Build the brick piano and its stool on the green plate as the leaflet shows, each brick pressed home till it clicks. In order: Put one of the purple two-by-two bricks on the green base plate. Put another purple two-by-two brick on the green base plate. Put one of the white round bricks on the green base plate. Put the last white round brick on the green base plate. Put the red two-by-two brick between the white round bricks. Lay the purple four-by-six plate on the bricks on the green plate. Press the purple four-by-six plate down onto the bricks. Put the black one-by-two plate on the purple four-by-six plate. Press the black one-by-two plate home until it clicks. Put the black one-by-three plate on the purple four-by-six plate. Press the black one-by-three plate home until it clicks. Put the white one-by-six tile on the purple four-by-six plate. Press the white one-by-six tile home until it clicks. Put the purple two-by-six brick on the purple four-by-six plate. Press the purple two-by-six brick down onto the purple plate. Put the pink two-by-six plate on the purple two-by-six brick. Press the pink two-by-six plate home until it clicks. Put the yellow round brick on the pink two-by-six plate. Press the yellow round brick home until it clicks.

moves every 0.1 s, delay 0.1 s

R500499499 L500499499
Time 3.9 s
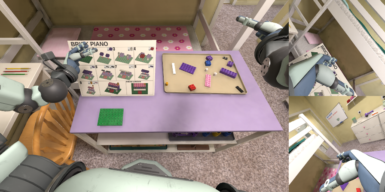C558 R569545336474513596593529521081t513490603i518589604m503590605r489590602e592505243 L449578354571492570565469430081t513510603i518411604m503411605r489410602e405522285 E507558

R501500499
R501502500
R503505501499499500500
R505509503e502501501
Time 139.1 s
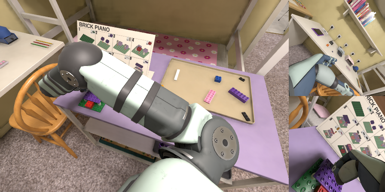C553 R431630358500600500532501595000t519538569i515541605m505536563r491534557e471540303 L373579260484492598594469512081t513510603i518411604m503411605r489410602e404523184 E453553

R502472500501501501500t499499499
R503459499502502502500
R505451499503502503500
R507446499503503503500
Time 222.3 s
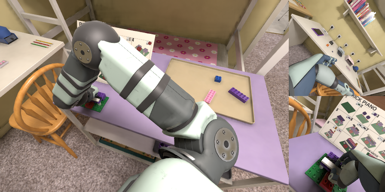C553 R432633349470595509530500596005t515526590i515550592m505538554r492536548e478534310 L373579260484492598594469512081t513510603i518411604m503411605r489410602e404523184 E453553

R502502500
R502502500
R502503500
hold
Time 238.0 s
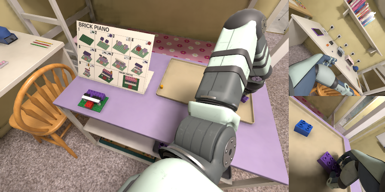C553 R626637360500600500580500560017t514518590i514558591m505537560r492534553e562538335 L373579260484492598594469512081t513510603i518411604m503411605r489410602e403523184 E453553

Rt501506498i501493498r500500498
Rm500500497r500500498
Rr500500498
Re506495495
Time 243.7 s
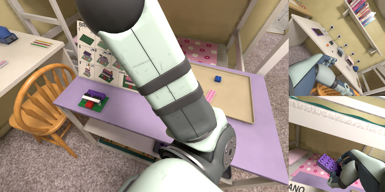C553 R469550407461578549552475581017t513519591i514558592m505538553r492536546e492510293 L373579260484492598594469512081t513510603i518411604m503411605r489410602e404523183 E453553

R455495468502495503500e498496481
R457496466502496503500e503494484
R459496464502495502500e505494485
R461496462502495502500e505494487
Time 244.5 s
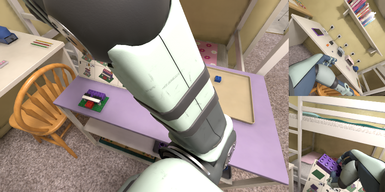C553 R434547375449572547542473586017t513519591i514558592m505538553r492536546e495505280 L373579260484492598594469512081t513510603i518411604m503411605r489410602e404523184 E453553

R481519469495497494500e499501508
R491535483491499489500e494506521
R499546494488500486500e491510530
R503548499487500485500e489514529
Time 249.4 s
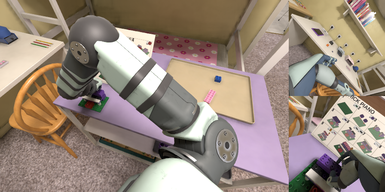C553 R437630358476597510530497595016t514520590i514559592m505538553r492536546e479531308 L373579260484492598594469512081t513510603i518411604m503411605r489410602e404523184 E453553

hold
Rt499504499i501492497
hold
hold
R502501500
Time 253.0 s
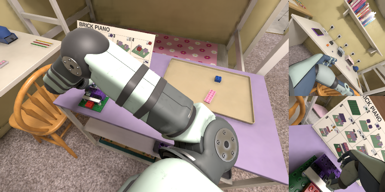C553 R437627358500600500530500595024t513514590i513565591m505536561r492534554e475534304 L373579260484492598594469512081t513510603i518411604m503411605r489410602e404523184 E453553

R501500500500497500500t500501500i500498500
R501500500500478500500t501504500i501495500
R501499501500458500500
R502499500500449501500i501495500
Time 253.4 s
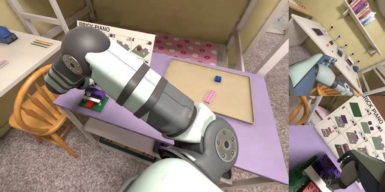C553 R437627358501600500509500600020t513516590i514562591m505536562r492534555e479529306 L373579260484492598594469512081t513510603i518411604m503411605r489410602e404523183 E453553

R502500499500447501500t500502500i500495500
R501500499500446500500i500495500
R501500500500446500500t500503500i500495500
R501500501500446500500t501503500i501495500
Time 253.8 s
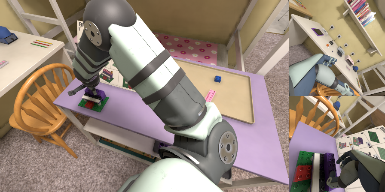C553 R436627357501600500437500578015t514519590i514556591m505536562r492534555e491523316 L373579260484492598594469512081t513510603i518411604m503411605r489410602e404523184 E453553

R502500501500450501500t501504500i501495500
R507500499499468501500t501504500i501495500
R511500498499487500500t500504500i500495500
R513500496t500504500i500495500
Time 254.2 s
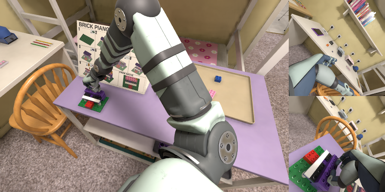C553 R438627357500600500405500532007t515523590i515550591m505536562r492534555e499525323 L373579260485492599594469512081t513510603i518411604m503411605r489410602e404523183 E453553

R513500496499500500500t500504500i500495500
R509500498i501495500
Rt500503500i501496500
Rt500504500
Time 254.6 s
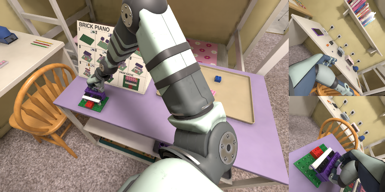C553 R442628356500600499405500531000t515528590i516544592m505536562r492534555e501524324 L373579260484492598594469512081t513510603i518411604m503411605r489410602e404523183 E453553

Rt500504500
Rt500505500
Rt500505500
Rt500505500
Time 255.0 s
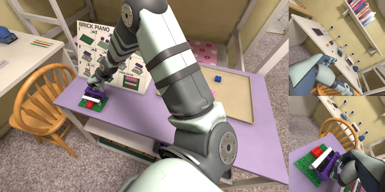C553 R442628356500600499405501531000t515532591i516543592m505536562r492534555e501524324 L373579260484492598594469512081t513510603i518411604m503411605r489410602e404523183 E453553

Rt500500499i500499499
Rt500502498i500496498m500500499r500500499
Ri500496498m500500498r500500498
Rm500500497r500500497
hold
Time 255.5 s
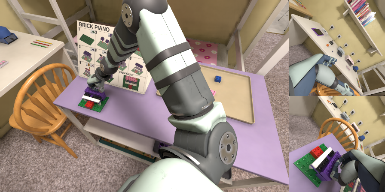C553 R442628356500600499405501531000t514533590i516542591m505536561r492534554e501524324 L373579260484492598594469512081t513510603i518411604m503411605r489410602e404523183 E453553

R502501500m500500498r500501498
R502504500501500500500m500500498
R502510500
R501514500r500500499
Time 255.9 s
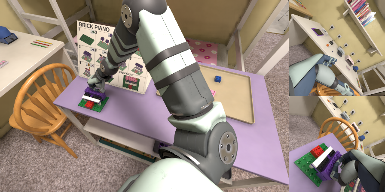C553 R442630357500600500405500531000t514533590i516542591m506537558r492535551e500525325 L373579260484492598594469512081t513510603i518411604m503411605r489410602e404523183 E453553

R501516499t501503499i501497498
R501520499t501506498i501495497m500500499
R501518499t501507499m500500498r500501498
Rm500500497r500500498
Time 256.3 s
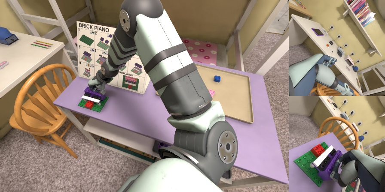C553 R441631358499600501405498531000t514533587i517541589m506537557r492535550e498527327 L373579260484492598594469512081t513510603i518411604m503411605r489410602e402524185 E453553

R502510499r500500498
R502503499m500500498r500501498
R502494499
R500486499
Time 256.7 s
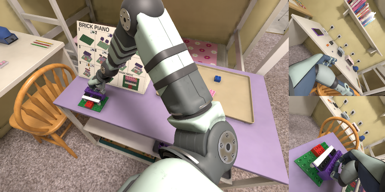C553 R442630357500600500405500531000t514534589i516542591m506537554r492536548e500526325 L373580260484492598594469512081t513510603i518411604m503411605r489410602e404523184 E453553

R491487502i501494497m500501499
R482493505
R477499507
R478501508t501506497
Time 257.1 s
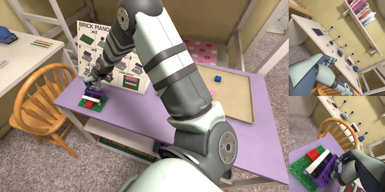C553 R437627358500600500405500531000t514534590i517542591m506537553r492536547e499525324 L373579260484492598594469512081t513510603i518411604m503411605r489410602e404523184 E453553

R486503505
R496506501
R501510500r499500499
R501515500t501501499i500499498m500500499
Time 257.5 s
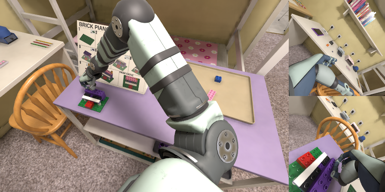C553 R432630360500600500405500531000t514534590i517541591m506538553r492536547e495530325 L373579260484492598594469512081t513510603i518411604m503411605r489410602e404523183 E453553

R502518500i500499499m500500501r500500501
R502522500t501501500i499500500m500500503r500499502
R503520501r500499503
R504519501t501501502m500499503
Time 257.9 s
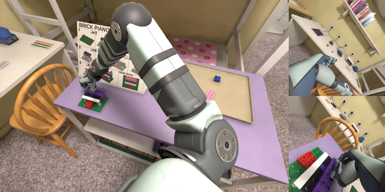C553 R430631361498600500405498531000t514532587i517541589m506537555r491535549e493533328 L373579260484492598594469512081t513510603i518411604m503411605r489410602e402524185 E453553

R504512501i500501502
R504504501r500500501
R504494501t501501502
R504486500
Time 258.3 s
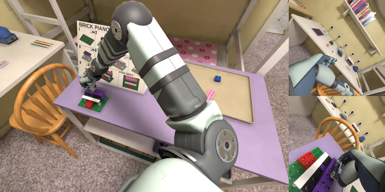C553 R431630360500600499405500531000t514533589i517542591m506536557r491535550e495530325 L373580260484492598594469512081t513510603i518411604m503411605r489410602e404523184 E453553

R503486499
hold
hold
Ri500499499
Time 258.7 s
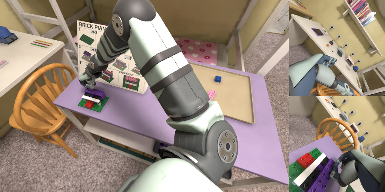C553 R432627360500600500405500531000t514533589i517542591m506536557r491535550e496528324 L373579260484492598594469512081t513510603i518411604m503411605r489410602e404523184 E453553

hold
Rt500502499
Rt500502500
hold
R501499500
Ri500498499
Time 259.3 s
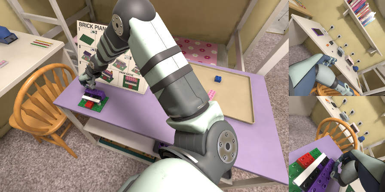C553 R432627360500600500405500531000t514533590i517543591m506536557r491535550e496528324 L373579260484492598594469512081t513510603i518411604m503411605r489410602e404523183 E453553

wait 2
R508501499
R515502498
R519502497
R518502497
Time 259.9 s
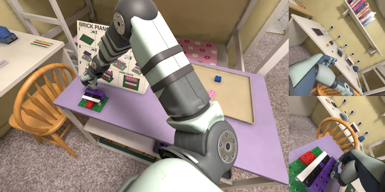C553 R436627360500600500405500531000t514533590i516542591m506536557r491535550e498527324 L373579260484492598594469512081t513510603i518411604m503411605r489410602e404523183 E453553

R511504499
R504506499
R501511499
R501513500
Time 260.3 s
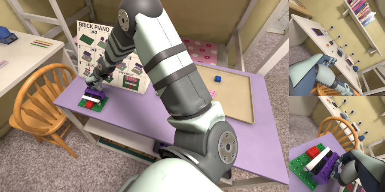C553 R439630359500600500405500531000t514533590i516542591m506536557r491535550e499527325 L373579260484492598594469512081t513510603i518411604m503411605r489410602e404523183 E453553

R501515500
R502519500t501504499i500497499
R502520499t502506499i501495499m500501499r500500499
R503517498t502507499m500500498r500500498
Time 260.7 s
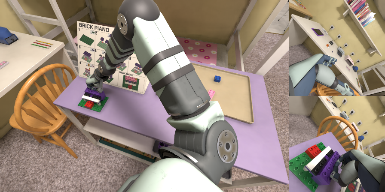C553 R438631361499600501405498531000t514533588i517541588m506536557r491535550e497529328 L373579260484492598594469512081t513510603i518411604m503411605r489410602e403524185 E453553

R503511498i500495500
R503503498m500500498r500501498
R503494498i498497501
R503487498m500501498
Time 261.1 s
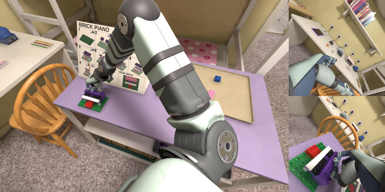C553 R439631360500600500405500531000t514533589i519540589m506537554r491536548e498528326 L373580260484492598594469512081t513510603i518411604m503411605r489410602e404523184 E453553

R502487498r500500499
Ri501495497
Rt502507497
hold
